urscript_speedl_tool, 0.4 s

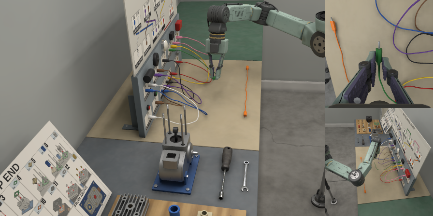R 166 691 1392, -9 98 -20, -93 0 37, 11. Base. Camera 812, -4 52 86, 100 8 0

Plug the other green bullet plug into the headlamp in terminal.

speedl(in_tool([-0.027, 0.070, -0.072, -0.34, 0.29, 1.13]), a=5)
rq_move(255)
set_base([0.000, 0.000, 0.000])
